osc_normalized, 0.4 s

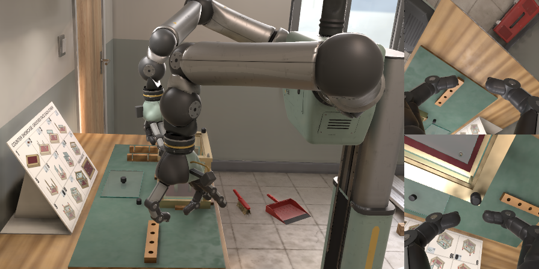R 514 -48 208, -7 0 -100, -46 89 3, 27, tips 0 -24 129, 23 102 129, 0 22 131, -23 103 129. L 458 386 218, 0 -1 -100, 82 57 -1, 34, tips 0 27 129, 23 -102 129, 0 -25 131, -23 -100 131. Base. Camera 476 1161 656, -7 -95 -32, -100 6 5

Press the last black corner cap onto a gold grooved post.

[0.084, -0.012, 0.000, -0.003, 0.116, -0.429, 0.57, 0.000, 0.000, 0.000, 0.000, 0.000, 0.000, 0.000, 0.000, 0.000, 0.000, 0.000, 0.000, 0.000, 0.000, 0.000, 0.000, 0.000, 0.000, 0.46, 0.000, 0.000, 0.000, 0.000, 0.000, 0.000, 0.000, 0.000, 0.000, 0.000, 0.000, 0.000, 0.000, 0.000, 0.000]
